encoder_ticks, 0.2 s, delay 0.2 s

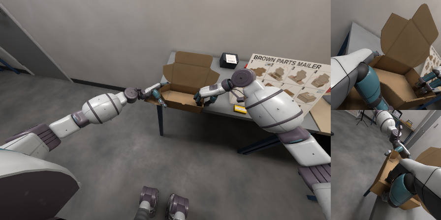R joints 65 41 -43 104 83 -77 -47, 642 -112 825, 0 3 -100, 1 100 3, 4, tips 21 46 151, 29 70 153, 6 71 152. L joints 47 49 -43 100 115 -22 8, 678 98 808, -8 -94 -34, -100 9 -1, 119, tips 21 29 143, 33 -147 143, 7 -142 151. Torso joints 440. Base. Camera 202 16 1381, 53 13 -84, 23 -97 0
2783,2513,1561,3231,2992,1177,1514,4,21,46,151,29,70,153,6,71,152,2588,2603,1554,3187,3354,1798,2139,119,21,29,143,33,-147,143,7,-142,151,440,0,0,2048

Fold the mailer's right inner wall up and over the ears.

2781,2512,1560,3227,2993,1179,1508,0,23,62,145,29,58,149,6,68,150,2589,2602,1551,3185,3353,1798,2142,119,21,43,128,29,-162,127,6,-157,135,440,0,0,2048
